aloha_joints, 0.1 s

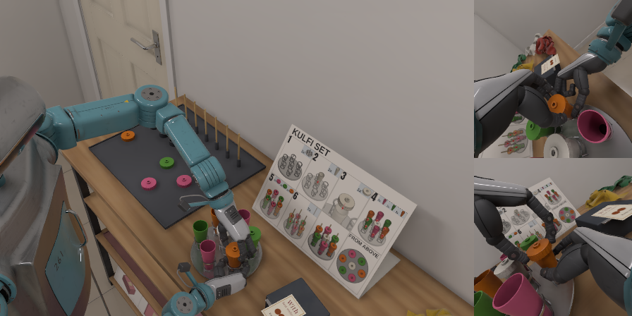R joints 46 25 -74 94 -18 -27 146, 526 56 67, 20 92 -34, 98 -21 0, 16, tips 16 25 124, 16 68 125, 7 45 63. L joints 91 33 -96 97 72 -47 22, 525 58 114, 0 1 -100, -66 75 1, 42, tips 16 -18 124, 21 -75 125, 3 -76 125. Torso joints 338. Base. Camera 463 -661 1083, 7 74 -67, 100 -9 1
[1.586, 0.576, -1.674, 1.690, 1.253, -0.825, 0.377, 0.44, 0.016, -0.018, 0.124, 0.021, -0.075, 0.125, 0.003, -0.076, 0.125, 0.798, 0.442, -1.286, 1.640, -0.323, -0.467, 2.548, 0.16, 0.016, 0.025, 0.124, 0.016, 0.068, 0.125, 0.007, 0.045, 0.063, 0.338, 0.000, 0.000, 0.000]

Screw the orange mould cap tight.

[1.549, 0.558, -1.617, 1.538, 1.627, -0.827, -0.261, 0.29, 0.017, -0.036, 0.120, 0.020, -0.063, 0.123, 0.004, -0.069, 0.124, 0.800, 0.443, -1.287, 1.638, -0.321, -0.465, 2.548, 0.00, 0.018, 0.049, 0.117, 0.019, 0.046, 0.118, 0.007, 0.044, 0.063, 0.338, 0.000, 0.000, 0.000]
